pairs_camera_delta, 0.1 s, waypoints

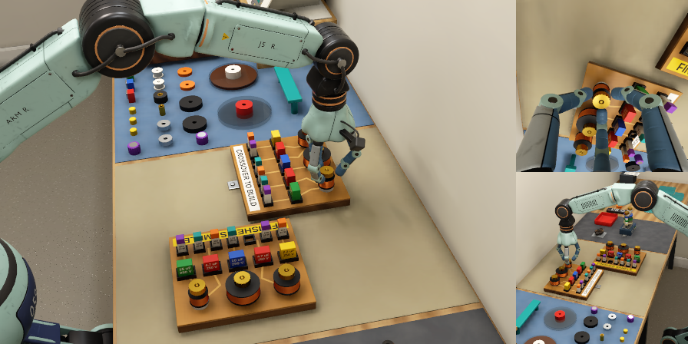R 130 -5 1177, 4 78 63, -100 2 4, 33, tips 0 -24 147, 21 12 147, -21 12 147. Base. Camera 809, -5 -78 -63

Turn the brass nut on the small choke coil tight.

position x=+0 y=-1 z=+0 rotation rx=-0.1 ry=-1.8 rz=-1.6 grip=+1 thumb thumb_x=+0 thumb_y=-1 thumb_z=-1 index index_x=+0 index_y=+0 index_z=+0 middle middle_x=+0 middle_y=+1 middle_z=-1 | base forward=+1 left=+0 turn_left=+0.0
